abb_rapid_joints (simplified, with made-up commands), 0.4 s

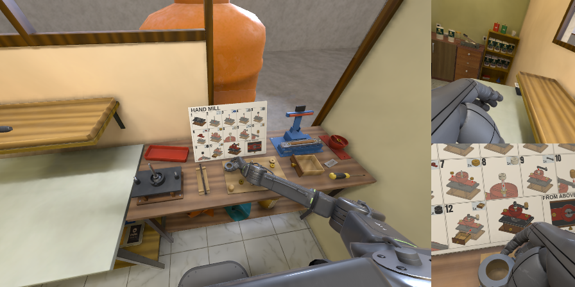R joints 27 43 -58 95 3 -37 112, 558 -152 46, 31 59 -74, 88 -47 0, 28, tips 12 11 105, 13 67 105, 6 37 53, -8 34 49, -18 34 44. L joints 13 142 -4 142 -111 78 5, 399 420 482, 79 25 -56, 30 -95 0, 81, tips 13 10 103, 18 -89 104, 3 -89 105, -11 -90 102, -24 -88 86. Torso joints 776. Base. Head -9 46. Camera 133 -12 668, 69 -10 -72, -15 -99 0
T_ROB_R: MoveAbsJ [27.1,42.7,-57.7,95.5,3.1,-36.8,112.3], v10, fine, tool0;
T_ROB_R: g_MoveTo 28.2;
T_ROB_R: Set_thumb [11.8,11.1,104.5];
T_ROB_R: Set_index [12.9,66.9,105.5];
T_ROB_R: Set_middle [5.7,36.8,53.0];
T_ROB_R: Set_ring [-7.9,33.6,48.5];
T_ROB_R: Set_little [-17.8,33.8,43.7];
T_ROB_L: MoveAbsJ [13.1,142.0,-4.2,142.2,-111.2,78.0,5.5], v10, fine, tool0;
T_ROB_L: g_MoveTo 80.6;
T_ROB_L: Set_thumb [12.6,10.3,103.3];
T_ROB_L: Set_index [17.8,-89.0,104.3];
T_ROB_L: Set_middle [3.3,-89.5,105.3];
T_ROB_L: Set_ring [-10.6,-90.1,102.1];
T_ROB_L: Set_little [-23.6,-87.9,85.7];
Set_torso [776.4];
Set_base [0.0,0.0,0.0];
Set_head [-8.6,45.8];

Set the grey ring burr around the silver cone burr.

T_ROB_R: MoveAbsJ [37.4,40.4,-64.2,103.0,16.4,-41.7,100.3], v300, fine, tool0;
T_ROB_R: g_MoveTo 13.9;
T_ROB_R: Set_thumb [14.7,27.1,102.5];
T_ROB_R: Set_index [13.9,50.9,103.2];
T_ROB_R: Set_middle [5.7,38.0,52.9];
T_ROB_R: Set_ring [-8.4,34.4,47.8];
T_ROB_R: Set_little [-17.7,34.6,43.0];
Set_base [0.0,-0.2,0.0];
